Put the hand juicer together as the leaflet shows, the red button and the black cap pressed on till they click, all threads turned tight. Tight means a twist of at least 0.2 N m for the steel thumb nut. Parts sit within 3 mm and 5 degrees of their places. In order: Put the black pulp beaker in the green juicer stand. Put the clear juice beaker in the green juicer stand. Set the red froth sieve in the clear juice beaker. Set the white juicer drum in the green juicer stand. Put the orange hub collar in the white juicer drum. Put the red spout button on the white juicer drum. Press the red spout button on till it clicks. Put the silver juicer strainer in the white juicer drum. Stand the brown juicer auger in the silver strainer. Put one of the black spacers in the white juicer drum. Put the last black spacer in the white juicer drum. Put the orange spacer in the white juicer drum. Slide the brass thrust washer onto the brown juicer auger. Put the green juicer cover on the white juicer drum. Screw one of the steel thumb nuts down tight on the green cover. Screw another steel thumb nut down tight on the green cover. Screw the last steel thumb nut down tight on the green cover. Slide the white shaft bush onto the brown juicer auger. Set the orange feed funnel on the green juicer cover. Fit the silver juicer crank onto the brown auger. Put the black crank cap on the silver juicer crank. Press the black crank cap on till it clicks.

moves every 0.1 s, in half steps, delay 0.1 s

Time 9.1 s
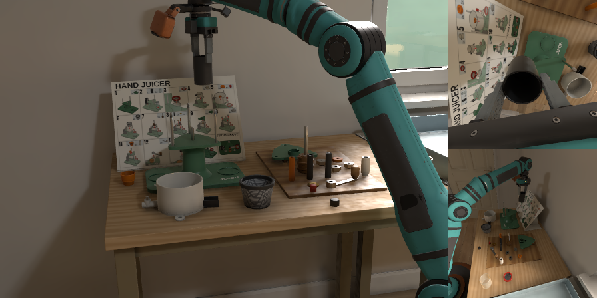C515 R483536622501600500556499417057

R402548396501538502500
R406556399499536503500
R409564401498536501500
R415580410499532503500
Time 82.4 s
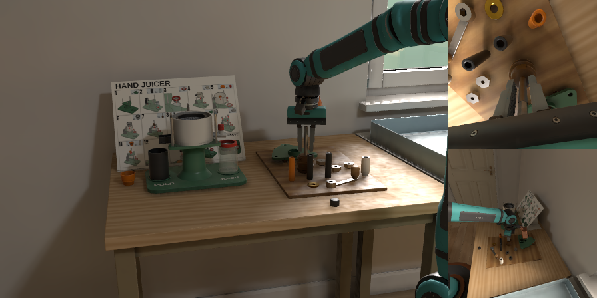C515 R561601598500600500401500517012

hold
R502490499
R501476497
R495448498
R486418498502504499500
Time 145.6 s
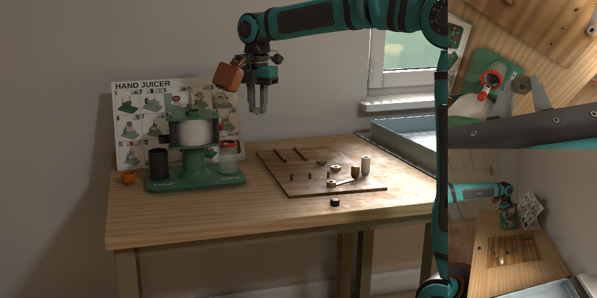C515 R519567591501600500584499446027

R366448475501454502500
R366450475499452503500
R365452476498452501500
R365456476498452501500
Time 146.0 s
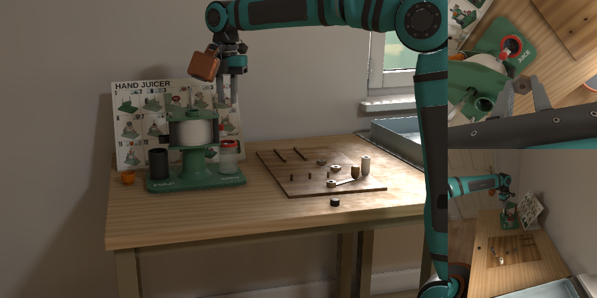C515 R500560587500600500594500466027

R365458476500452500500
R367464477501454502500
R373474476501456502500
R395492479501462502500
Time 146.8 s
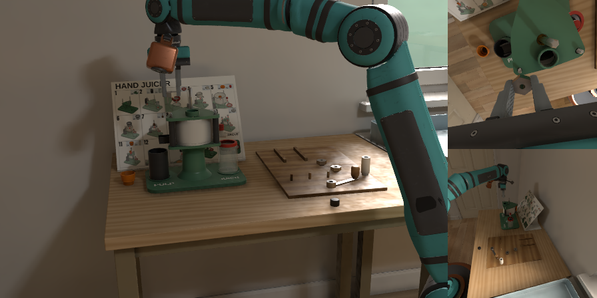C515 R464554581501600500600499509027

hold
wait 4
R504496498
R505494497
hold
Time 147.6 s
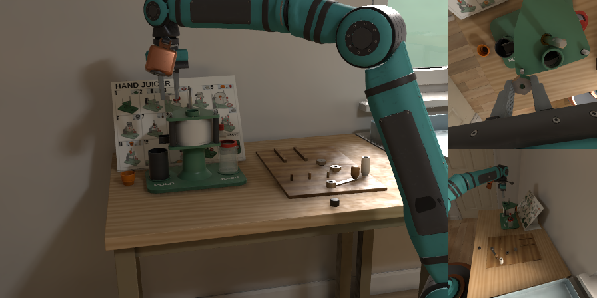C515 R463555581501600500600499510027

hold
hold
hold
R503512501
R501526502
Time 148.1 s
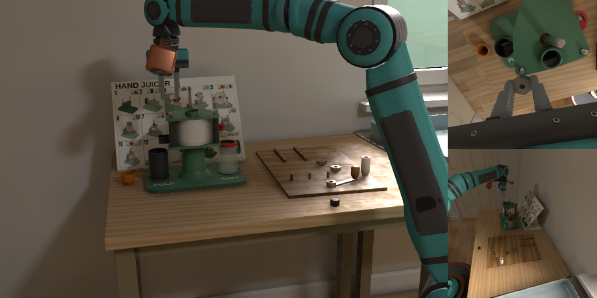C515 R464555581501600500600499510027

R501542502
R502548499
R502540499
R504528498
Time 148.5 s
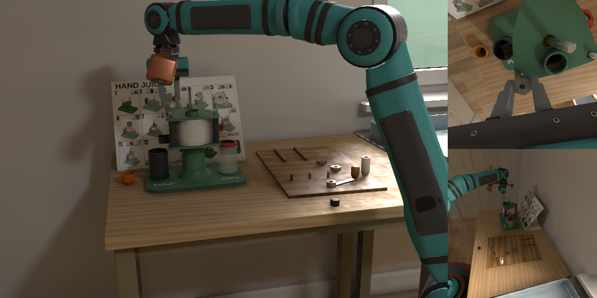C515 R464562582501600500600499510027

R502520499
R502516499
R502512499
hold
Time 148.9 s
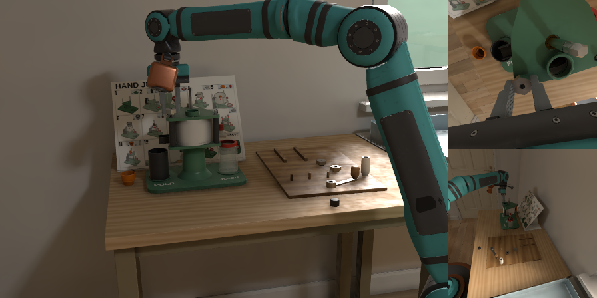C515 R463566581501600500600499510027

hold
hold
R502498499501546502500
R502498499500592500500
R502498499500630500500
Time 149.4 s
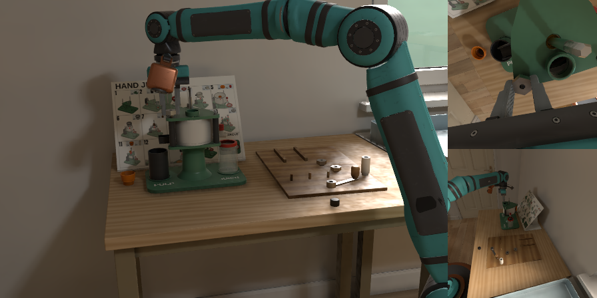C515 R463566581500600500600500506027

R503498501501644502500
R504498500501650502500
R504498500500652500500
R504498500500652500500
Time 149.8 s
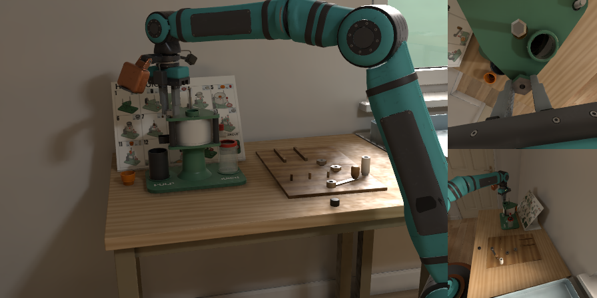C515 R463566581500600500577500437027

R504498498500652500500
R504498498502650499500
R504498498502650499500
R504498498502650499500
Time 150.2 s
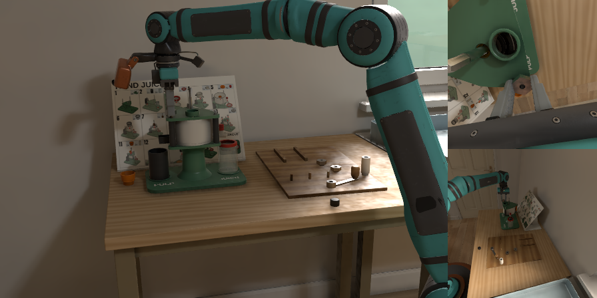C515 R463566581500600500505500400027

R504498500500652500500
R504498500500652500500
R504498500500652500500
R504498498500652500500
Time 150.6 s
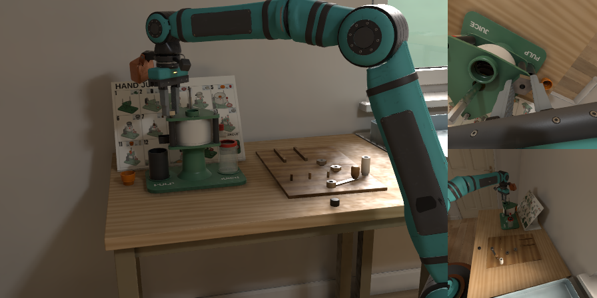C515 R463566581500600500429499429027

R504498498500652500500
R504498498500652500500
R504498498500650500500
R504498498500650500500
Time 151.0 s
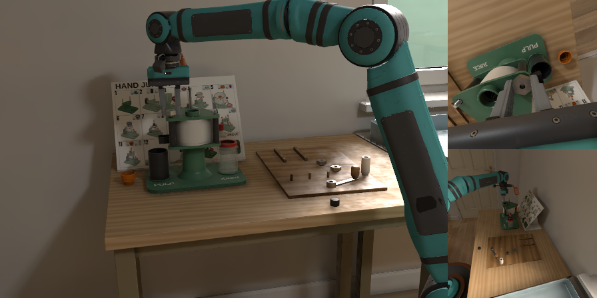C515 R463566581500600500400500505027

R504498498500650500500
R504498498500652500500
R504496498500648500500
R504496498500630500500
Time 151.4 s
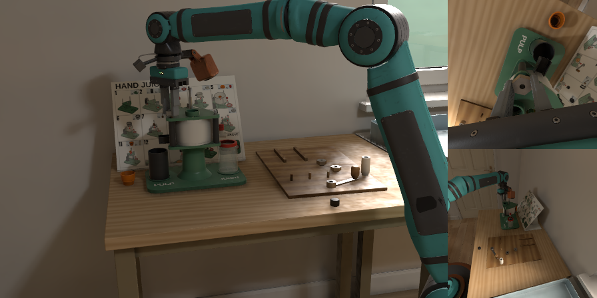C515 R463567581500600500436500577027

R502496499500606500500
R502496499500568500500
R502496499500536500500
hold
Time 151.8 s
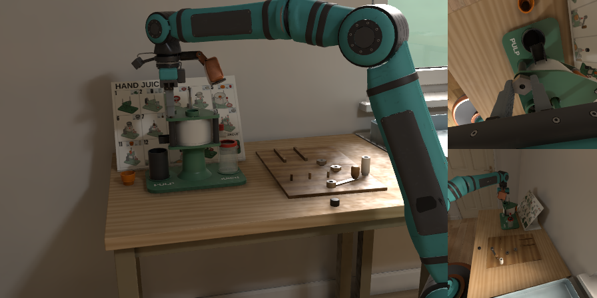C515 R464567581500600500494500600027

hold
R502496499500502500500
hold
hold
hold
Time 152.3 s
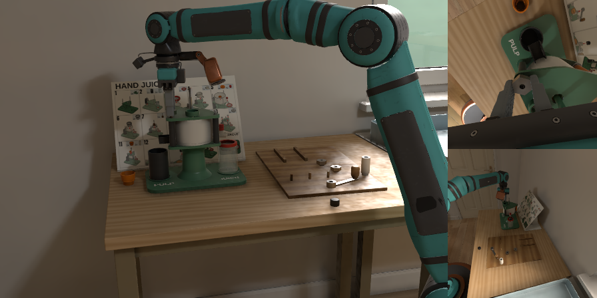C515 R464567581500600500501500600027

R502496499500500500513
hold
hold
R504498498
R504498498500476500500
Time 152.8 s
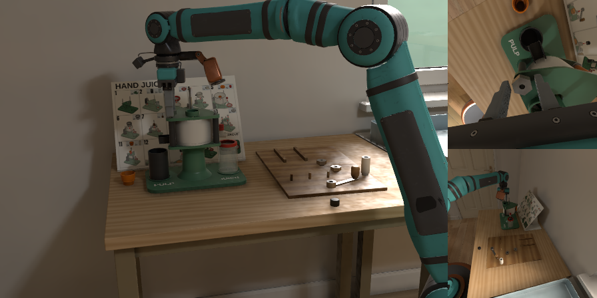C515 R463566582500600500501500600040

R504498498500430500500
R504496498500388500500
R502496499500362500500
R502496499500354500500
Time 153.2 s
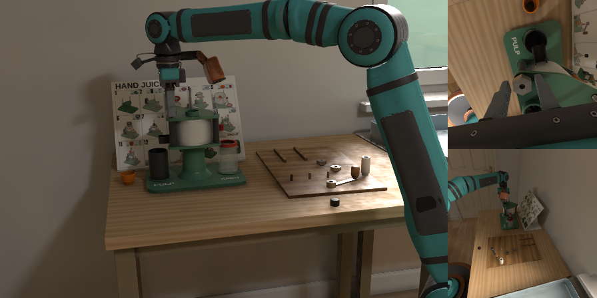C515 R464567582500600500463500593040

R502498499500350500500
R504498498500350500500
R504498498500348500500
R504496498501348502500
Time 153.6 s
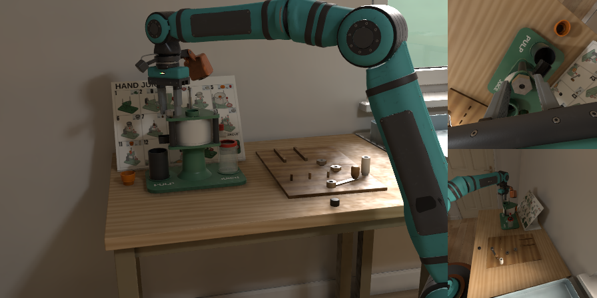C515 R464567582501600500411501546040

R502496499501348502500
R502496499501348502500
R502496499500350500500
R504496498500350500500
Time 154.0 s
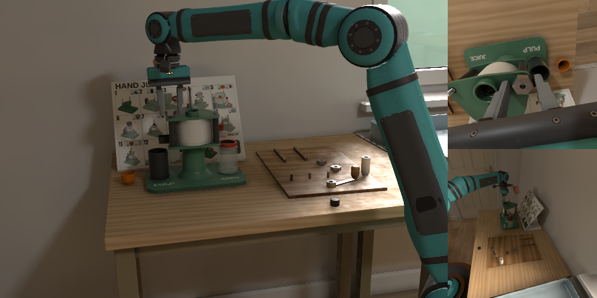C515 R464567582500600500406500465040

R504496498500350500500
R504496498498348501500
R502496499498348501500
R502498499498348501500
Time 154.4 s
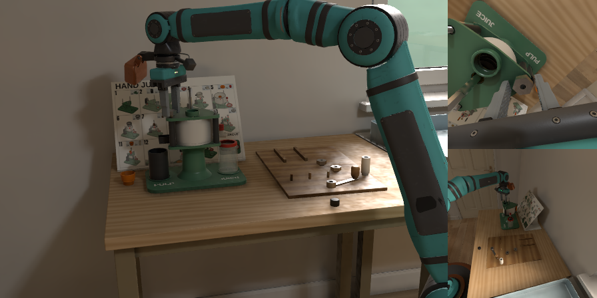C515 R464566582500600500473500404040

R502498499500350500500
R502498499500350500500
R502496499500350500500
R502496499498348501500
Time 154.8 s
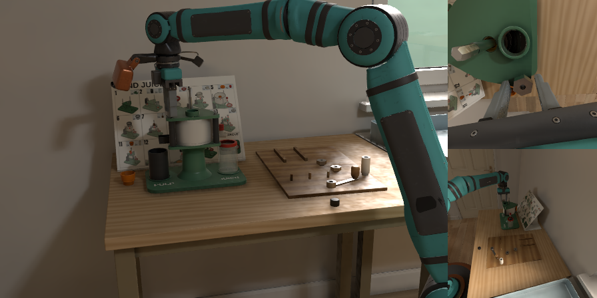C515 R464567582500600500544500410040

R504496498498348501500
R504496498500348500500
R503496496500348500500
R501496497500360500500
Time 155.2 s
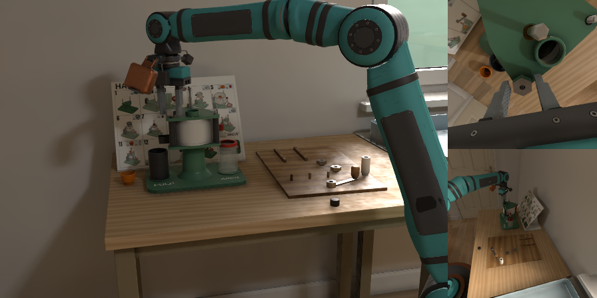C515 R464567582500600500596500472040

R502498499500380500500
R502498499500414500500
R502498499500450500500
hold
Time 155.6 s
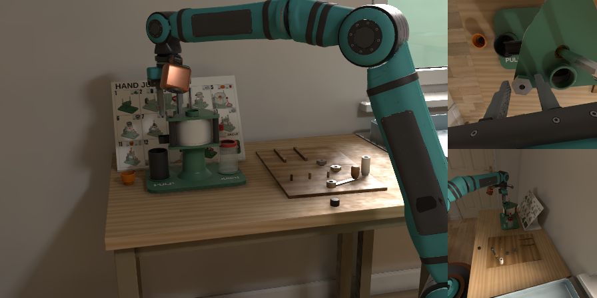C515 R464567582500600500591500540040

hold
R504496498500498500479
hold
hold
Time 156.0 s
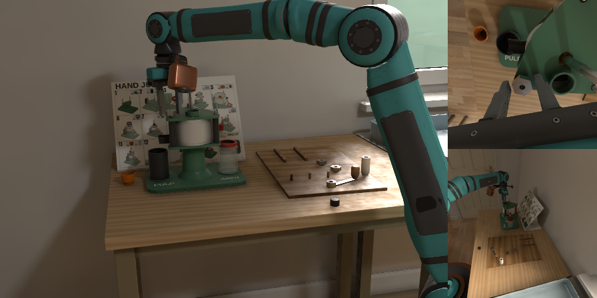C515 R463567582500600500587500549039

hold
R504496498500524500500
R504496498500570500491
R504496498500612500500
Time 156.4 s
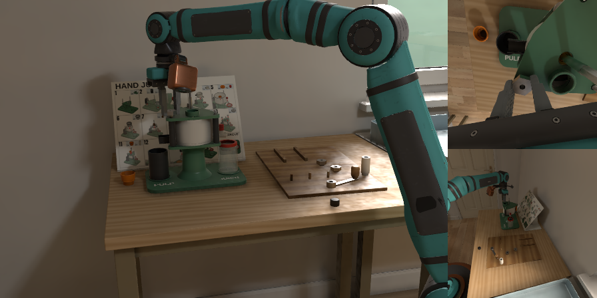C515 R463567582500600500588500548027

R504496498500638500500
R504496498500648500500
R504496498500652500500
R504496498500652500500
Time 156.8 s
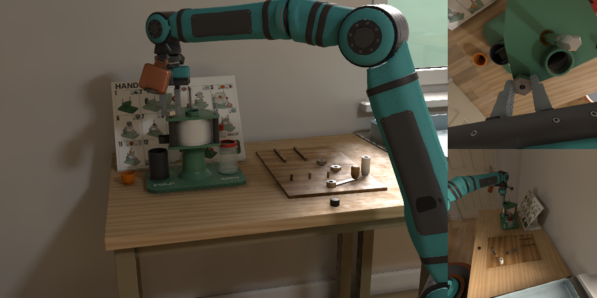C515 R463567582500600500599500484027

R504496498500652500500
R504496498500650500500
R502496499500650500500
R502496499500650500500
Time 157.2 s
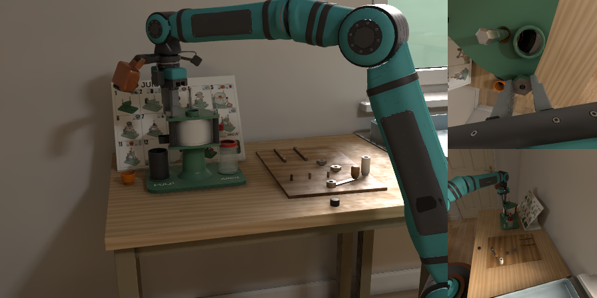C515 R464567581500600500554500416027

R502496499500652500500
R502496499500652500500
R502496499500652500500
R502496499500652500500
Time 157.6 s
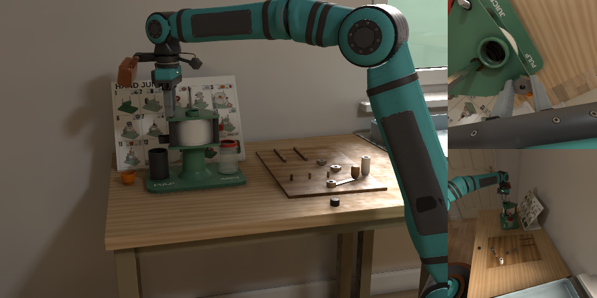C515 R464567581500600500474500403027

R502496499500652500500
R502496499500652500500
R502496499500650500500
R503496501500650500500
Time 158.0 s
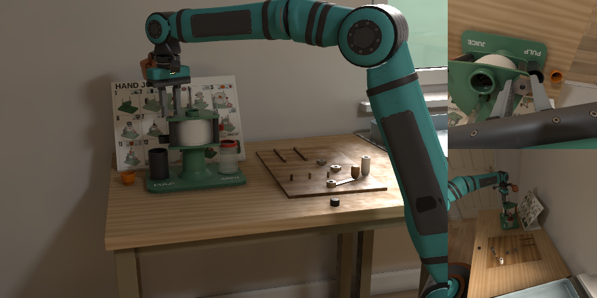C515 R464567581500600500411500455027

R503496501500650500500
R503494501500652500500
R503494501500652500500
R503494501500652500500
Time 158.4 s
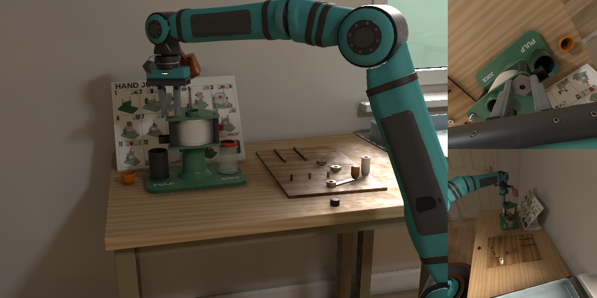C515 R463567581500600500406500535027

R504494500500652500500
R504494500500640500500
R504494500500620500500
R504494500500588500500
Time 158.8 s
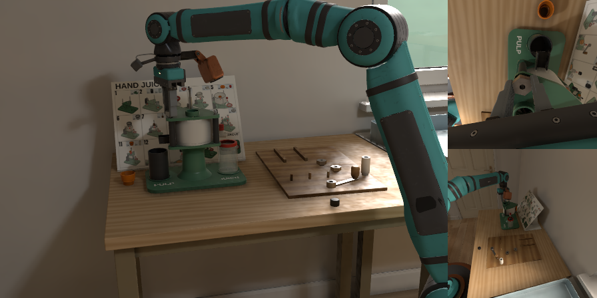C515 R463567581500600500462500593027

R504494500500552500500
hold
hold
hold
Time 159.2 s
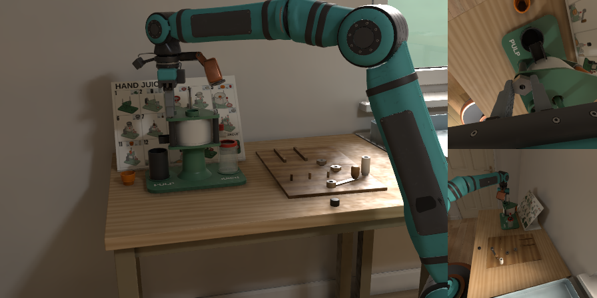C515 R463567581500600500500500600027

hold
R504494500500500500513
hold
hold
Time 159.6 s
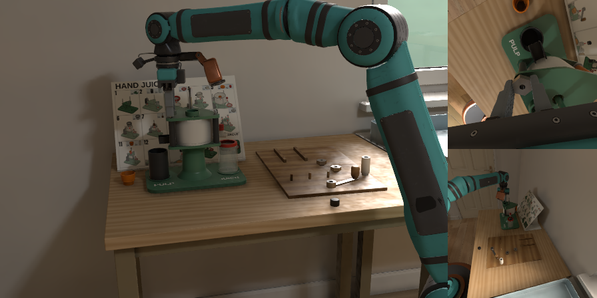C515 R463567581500600500501500600030

hold
R501498497502492499500
R501498497500452500500
R501498497500408500500
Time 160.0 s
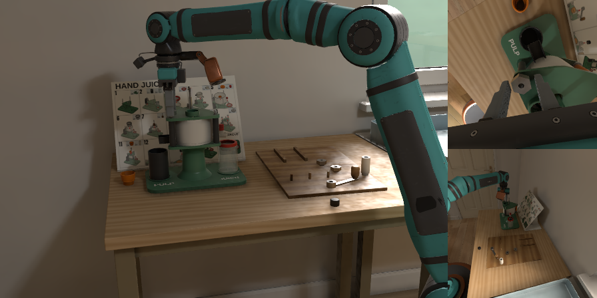C515 R464566582500600500500500600040

R502498499500372500500
R502496499501356502500
R504496498501350502500
R504496498501350502500
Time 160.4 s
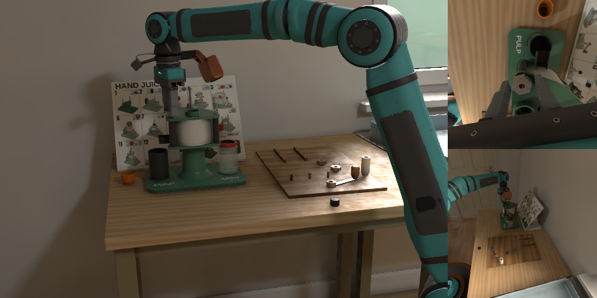C515 R463567582500600500437500578040

R504498498500350500500
R502498499500350500500
R502496499500348500500
R502496499501348502500
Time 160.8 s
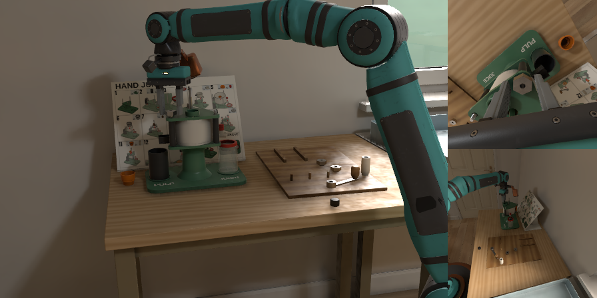C515 R464567582501600499401501517040

R504496498501348502500
R504496498501348502500
R504496498501348502500
R502496499500350500500
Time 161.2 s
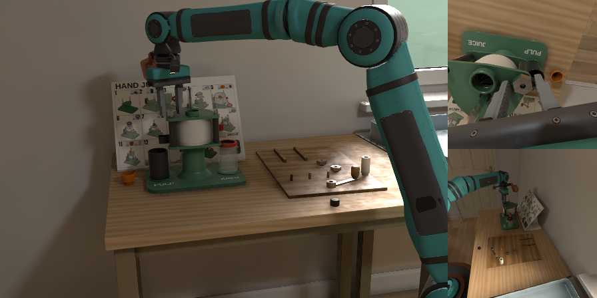C515 R464567582500600500422500438040

R502498499500350500500
R502498499500350500500
R502498499498348501500
R504496498498348501500
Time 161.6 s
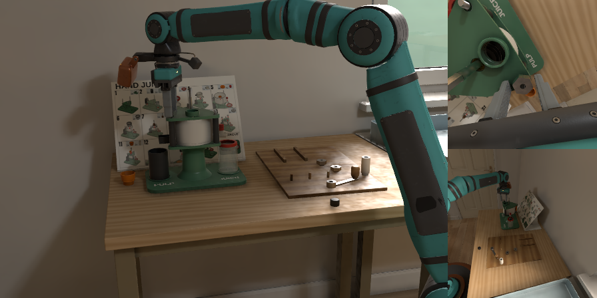C515 R464567582500600500493501400040

R504496498498348501500
R504496498500350500500
R501496497500350500500
R501496497500350500500
